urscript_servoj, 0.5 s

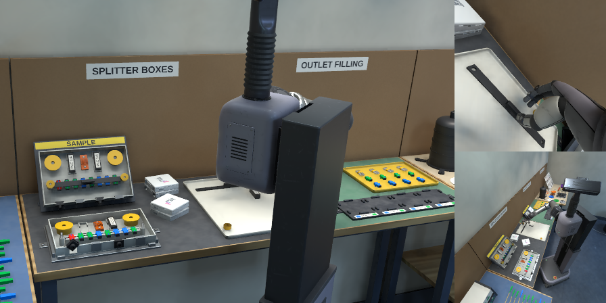R joints 115 120 39 116 30 48 -116, 325 -461 50, 0 0 -100, 78 -63 0, 22, tips 13 22 104, 20 57 105, 5 57 106, -8 34 55. Torso joints 834. Base. Camera -512 1246 857, 42 -83 -36, -88 -47 6
servoj([2.0079, 2.0865, 0.6835, 2.0234, 0.5303, 0.8428, -2.0297])
rq_move(185)
set_thumb([0.013, 0.022, 0.104])
set_index([0.020, 0.057, 0.105])
set_middle([0.005, 0.057, 0.106])
set_ring([-0.008, 0.034, 0.055])
set_torso([0.834])
set_base([0.000, 0.000, 0.0000])

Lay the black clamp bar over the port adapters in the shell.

servoj([2.0178, 2.0801, 0.6633, 2.0192, 0.5160, 0.8416, -2.0131])
rq_move(184)
set_ring([-0.009, 0.034, 0.055])
